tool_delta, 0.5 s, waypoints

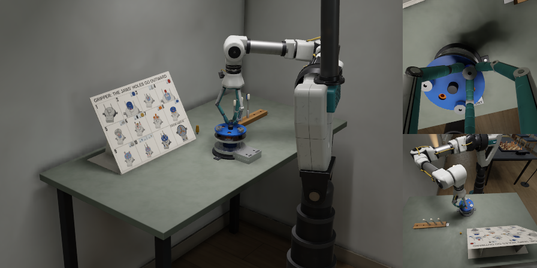R 127 930 2269, 0 100 0, 100 0 6, 21, tips 0 -17 200, 15 9 200, -15 8 200. Base. Camera 1043, 0 40 92, 100 -1 0

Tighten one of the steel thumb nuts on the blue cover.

R500500500500500500530t500540481i452473471m547473471 B500500500
